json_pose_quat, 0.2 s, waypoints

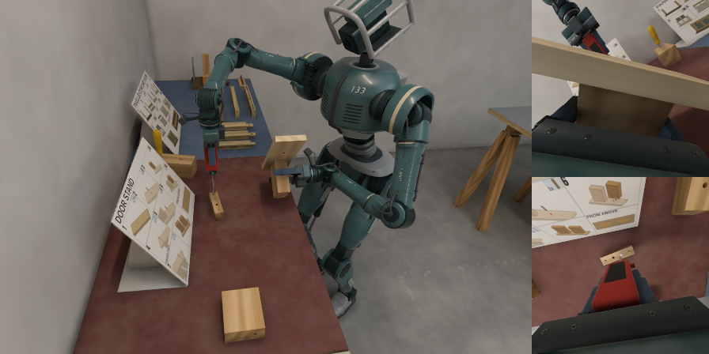R 553 -155 217, 0 0 -100, -49 -87 0, 42. L 356 -60 114, 87 -49 1, -31 -57 -76, 100. Base. Camera 1023 692 822, -52 -63 -58, -78 62 3
{"right": {"position": [0.553, -0.155, 0.217], "rotation": [0.001, 0.968, -0.252, 0.002], "gripper": 0.042}, "left": {"position": [0.356, -0.060, 0.114], "rotation": [0.127, -0.544, 0.448, -0.698], "gripper": 0.100}, "base": [0.000, 0.000, 0.000]}

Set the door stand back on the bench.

{"right": {"position": [0.552, -0.155, 0.218], "rotation": [0.002, 0.968, -0.253, 0.002], "gripper": 0.032}, "left": {"position": [0.357, -0.061, 0.119], "rotation": [0.202, -0.491, 0.506, -0.679], "gripper": 0.090}}
